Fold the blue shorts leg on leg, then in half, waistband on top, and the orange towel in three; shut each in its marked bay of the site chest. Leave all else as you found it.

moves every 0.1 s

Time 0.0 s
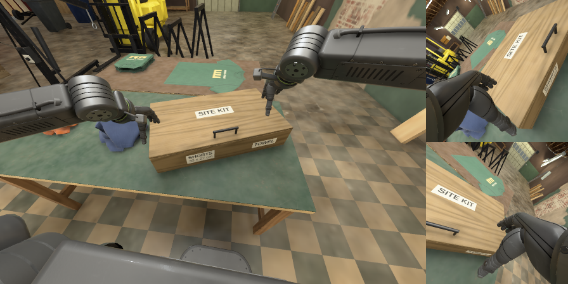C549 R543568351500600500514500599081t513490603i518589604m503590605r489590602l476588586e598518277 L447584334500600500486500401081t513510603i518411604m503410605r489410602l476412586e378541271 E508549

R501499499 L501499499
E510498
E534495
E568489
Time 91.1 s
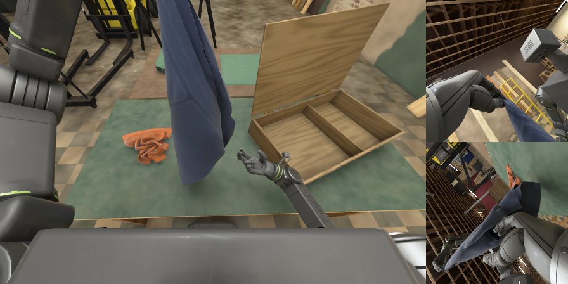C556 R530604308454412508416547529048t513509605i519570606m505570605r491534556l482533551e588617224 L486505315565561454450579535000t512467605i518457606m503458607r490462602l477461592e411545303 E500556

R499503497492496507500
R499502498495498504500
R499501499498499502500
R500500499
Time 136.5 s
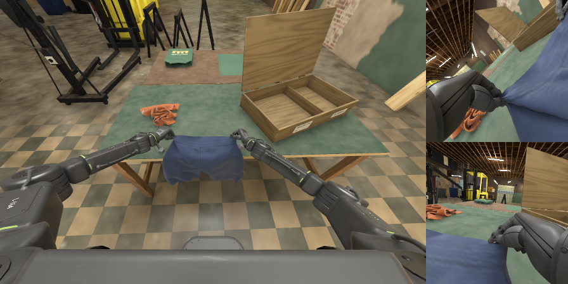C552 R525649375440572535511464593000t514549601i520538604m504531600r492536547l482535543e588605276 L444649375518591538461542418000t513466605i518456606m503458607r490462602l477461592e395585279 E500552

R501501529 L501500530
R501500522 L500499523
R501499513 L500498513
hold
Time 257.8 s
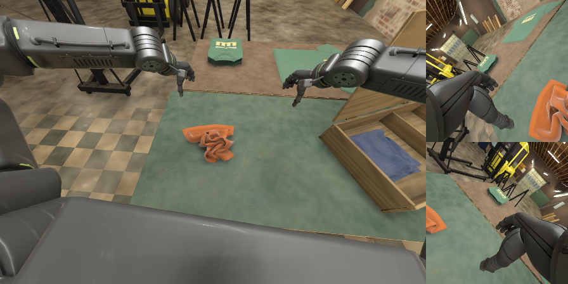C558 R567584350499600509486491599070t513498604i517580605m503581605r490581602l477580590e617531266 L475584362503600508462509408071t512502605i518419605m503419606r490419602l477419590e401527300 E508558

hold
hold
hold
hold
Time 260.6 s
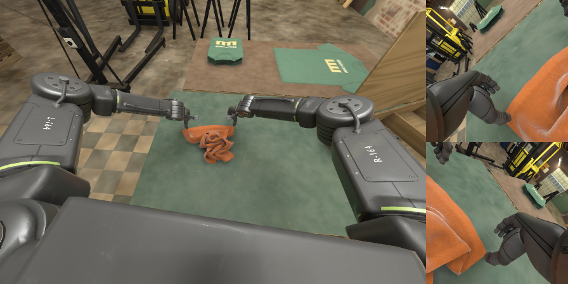C558 R524646372501600496471504596044t512511604i517568605m503567605r490569602l477570592e573564301 L466646369500600496500496400051t513493605i518429606m503429605r490428602l478430593e414557311 E508558

hold
R500499499500500500500 L500499499
Ll500500499
Ll499497499
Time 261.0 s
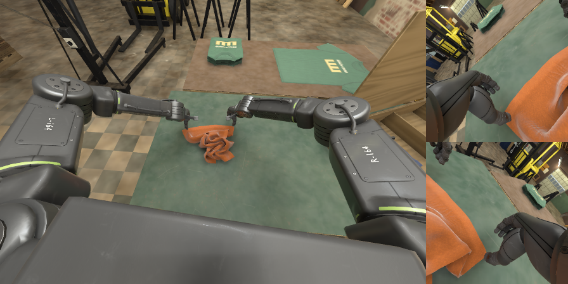C558 R524646373501600497471503596044t512511604i517568605m503567605r490569602l477570592e572564301 L465646369500600497500497400051t513493605i518429606m503429605r490428602l478431593e414558311 E508558

R501499498
hold
hold
L501499500
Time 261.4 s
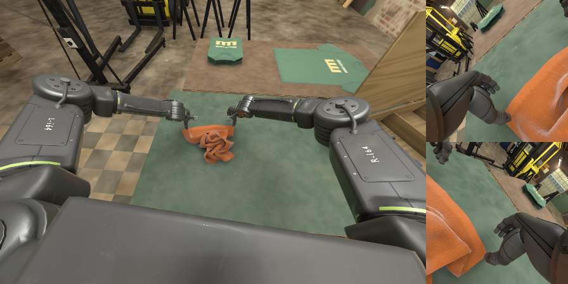C558 R524646373501600497471503596044t512511604i517568605m503567605r490569602l477570592e572564301 L465646369500600497500497400051t513493605i518429606m503429605r490428602l478430593e414558311 E508558

L502499500
hold
hold
hold
R500502498 L500502499
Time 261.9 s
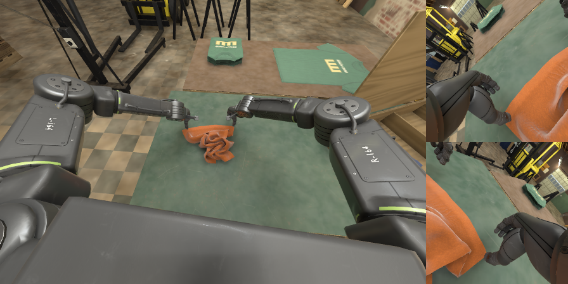C558 R524646373501600497471503596044t512511604i517568605m503567605r490569602l477570592e572564301 L466646369500600497500497400051t513493605i518429606m503429605r490428602l478430593e414558311 E508558

R499505498 L500505499
R498510498 L500510499
R498513498 L500513499
R498515497 L500515499
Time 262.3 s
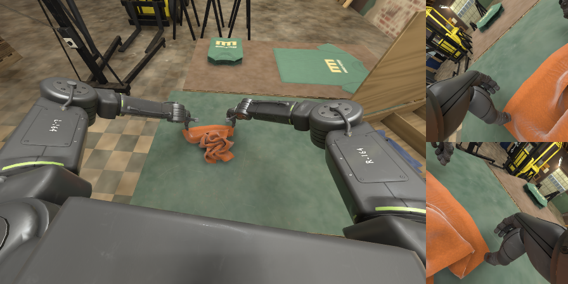C558 R523650373501600496471504596044t512511604i517568605m503567605r490569602l477570592e571566301 L466650369500600496500496400051t513493605i518429606m503429605r490428602l478430593e415560311 E508558

R498515497 L500515499
R498515497 L500515499
R498514497 L500515499
R498513497 L500513499
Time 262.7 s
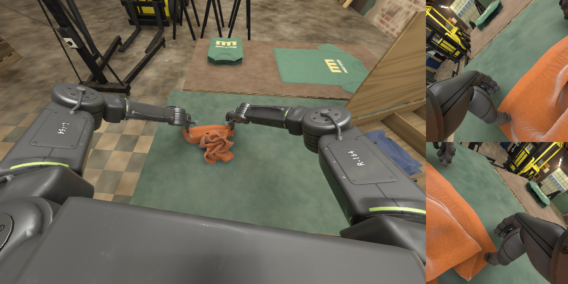C558 R522655372501600496471504596044t512511604i517568605m503567605r490569602l477570592e568571300 L466655369500600496500496400051t513493605i518429606m503429605r490428602l478430593e417564311 E508558

R498510498 L501510498e507505502
L501505499
R500502498
hold
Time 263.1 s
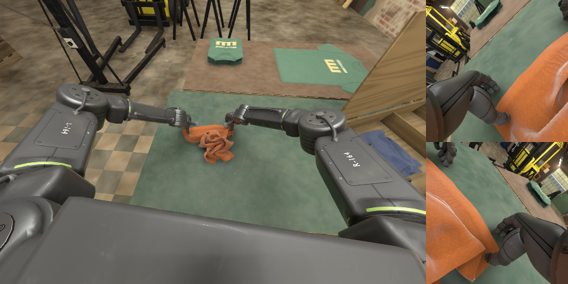C558 R522657373501600497471503595044t511511604i517568605m503567605r490569602l477570592e567572301 L466657370500600497500497400052t512493605i518429605m503429605r490428602l478430593e418564312 E508558

Rt502499500
Ri501499500
Rt502503500i501497500m500498500r500497500l500498500 Lt500497500i500502500m500503500r500503500
Rt501505500i500495500m500495500r500495500l500496500 Lt500495500i500505500m500505500r500505500l499499499
Rr500495500 Lr500505500l499499499
Ri500495500m500495500r500495500l500496500 Lm500505500r500505500l499499499
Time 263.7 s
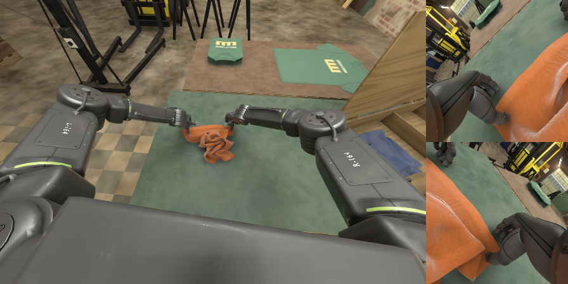C558 R522657373501600497471503596039t512513604i518565605m503563605r490564602l477566592e567572301 L466657370500600497500497400047t512492604i518431606m503433605r490433602l478432593e418564312 E508558

Rt501504500i500495500m500496500r500494500l500496500 Lt501495500i500505500m500505500r500505500l499498498
Rt501504500i500495500m500496500r500494500l500496500 Lt501495500m500505500r500505500
Rt501505500i500495500m500496500r500494500l500496500 Lt501495500i500505500m500505500r500505500l500493498
Ri500495500m500496500r500494500l500496500 Lt501495500i500505500m500505500r500505500
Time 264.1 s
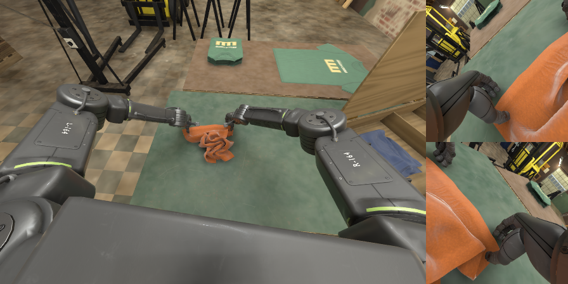C558 R522657373501600497471503596033t512514604i518560605m503558605r490557602l477561592e567572301 L466657370500600497500497400041t512490604i518433606m503439605r490439602l477426592e418564312 E508558

Rt501505500i500495500m500496500r500494500l500496500 Lt501495500i500505500m500505500r500505500
Rt501505500i500495500m500496500r500494500l500495500 Lt501495500i500506500m500505500r500505500
Rt501505500i500495500m500496500r500494500l500495500 Lt500495500i500506500m500505500r500505500
Rt501506500i500494500m500496500r500494500l500494500 Lt500495500i500506500m500505500r500506500
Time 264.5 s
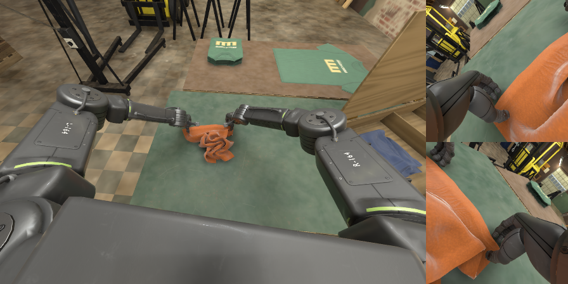C558 R522657373501600496471504596026t512515605i518555606m503553605r490549603l477556592e567572301 L466657370500600497500497400033t512487605i518438606m503445605r490445602l477424591e418564313 E508558

Rt501506500i500494500m500496500r500494500l500494500 Lt500495500i500507500m500505500r500506500
Rt501507500i500494500m500496500r500494499l500494500 Lt501494500i500507500m500505500r500506500
Rt501502500i500494500m500495500r500494499l500494500 Li500508499m500505500r500506500
Ri500494500m500495500r500494500l500494500 Lt501494500i500508499m500505500r500506500
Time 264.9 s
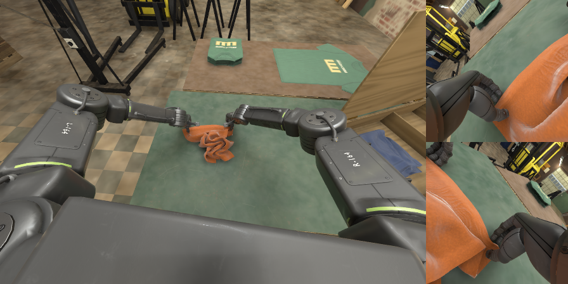C558 R522657373501600496471504596018t512517605i518548606m503548605r490542602l476548592e567572301 L466657370500600496500496400024t512485605i518446605m503451605r490452603l477424591e418564313 E508558

Ri500493499m500495500l500494500 Lt501493500i500507500m500505500r500506500
Ri500493499m500495500r500497500l501494500 Li500505500m500505500r500506500
Ri500494499m500495500l501494500 Lt501498500i500505500m500505500r500506499
Ri500495499m500495500 Li500506500m500506500r500505499
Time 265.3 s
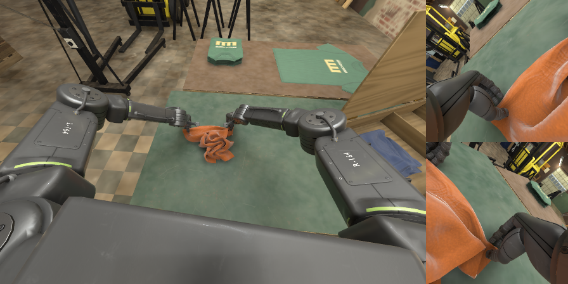C558 R522657373501600496471504596012t512517605i518541605m503542605r490538602l477541592e567572301 L466657370500600496500496400017t512484605i518453606m503457606r490460602l477424591e418564313 E508558

Rt501505500i500498499 Li500506500m500506500
Rt502525494i499491496m501496497 Li500507499
Rt505542483i497483491m501491495 Li500507498
Rt508549471i497480486m501488492 Lt502477495i499510496m501505497l500501500
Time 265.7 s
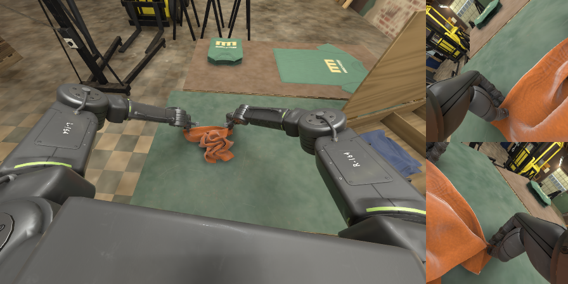C558 R522657373501600496471504596002t512523604i518536603m504539605r490538602l477539592e567572301 L466657370500600496500496400011t512485605i518461605m503462606r490462602l477424591e419564313 E508558

Lt505460484i498517491m501510493l500502501
Rt507546471i496477485m501487492 Lt507451472i497522486m502513491l500503501
Rt507545471i496476484m501486492 Li497521486l500503501
Ll500502500
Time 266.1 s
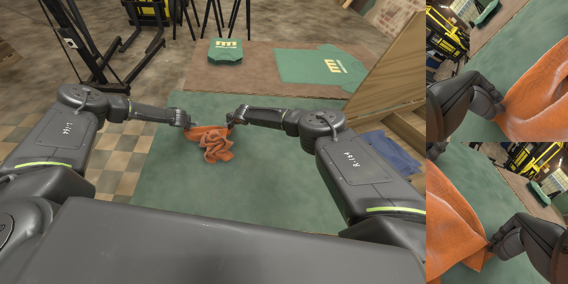C558 R522657373501600497471504595000t513525604i518538604m504538605r490538602l477539592e567572301 L466657370500600496500496400000t512475604i517463604m503463604r490462602l477428592e419564313 E508558

Rt507546470 Lt507457473i497522485
L499502499
Lt507456473i496523485l500501500
hold
Lt507456472i496523484
Ll500501500
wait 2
R501499499 L499499500l500501500
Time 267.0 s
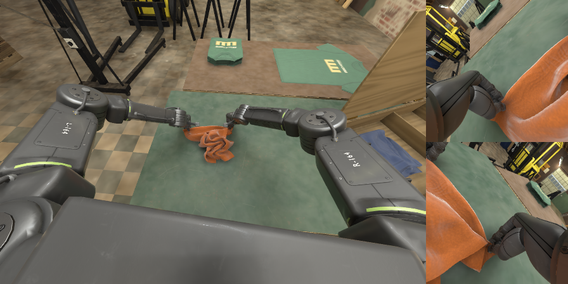C558 R522657373501600497471503595000t513526604i518539604m504538605r490538602l477539592e567572301 L466657370500600497500496400000t512474603i518462604m503463605r490462602l477430592e418564312 E508558

R501495498 L499495501
R501489498 L499489502
R501483497 L499483501
R501479496t507545470 L499479500l500501500
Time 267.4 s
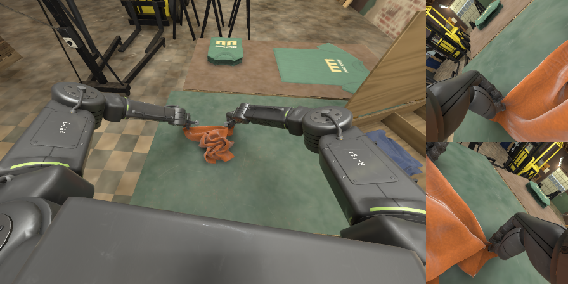C558 R522654372501600496471504596000t513527604i518540605m504538605r490538602l477539592e569570300 L465654369500600496500496400000t512474603i518462604m503462605r490462602l477431592e417562311 E508558

R502478496 L499478500
R502479496 L500479501
R502479497 L499480502
R501480497e505485502 L499479502e498486501
